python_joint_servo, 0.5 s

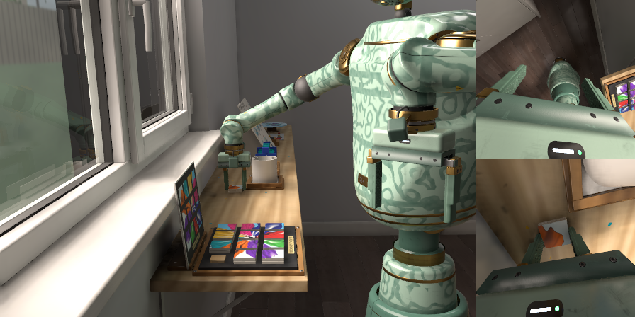R joints 31 74 -49 72 -119 76 75, 371 -596 24, 0 0 -100, -97 24 0, 49. L joints 102 107 -95 135 -127 112 -153, 259 436 240, 0 0 -100, 57 -82 0, 110. Torso joints 368. Base. Camera 638 1142 480, -16 -97 -20, -98 17 -4
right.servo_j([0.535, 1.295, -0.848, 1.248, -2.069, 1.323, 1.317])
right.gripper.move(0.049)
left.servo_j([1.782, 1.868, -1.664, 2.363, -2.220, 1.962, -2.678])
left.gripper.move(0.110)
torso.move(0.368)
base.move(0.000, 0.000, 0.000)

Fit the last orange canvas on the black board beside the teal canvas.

right.servo_j([0.553, 1.441, -0.831, 1.642, -2.132, 1.432, 1.447])
right.gripper.move(0.039)
